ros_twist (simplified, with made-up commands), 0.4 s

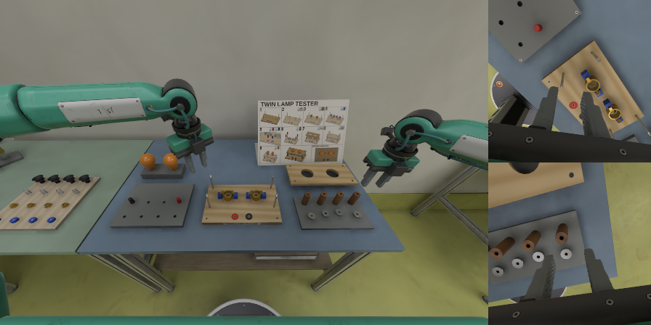R 491 -424 141, -1 0 -100, -6 -100 0, 38. L 506 143 204, 0 0 -100, 68 -74 1, 30. Base. Head 0 42. Camera 138 -1 553, 74 0 -67, 0 -100 0

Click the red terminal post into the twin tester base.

right_twist: {linear: {x: -0.001, y: 0.001, z: 0.001}, angular: {x: 0.00, y: 0.00, z: 0.00}}
right_gripper: {position: 0.038}
left_twist: {linear: {x: -0.016, y: 0.205, z: -0.017}, angular: {x: 0.00, y: 0.01, z: -0.78}}
left_gripper: {position: 0.030}
cmd_vel: {linear: {x: 0.000, y: 0.000}, angular: {z: 0.000}}
head: {pan: 0.00, tilt: 0.00}
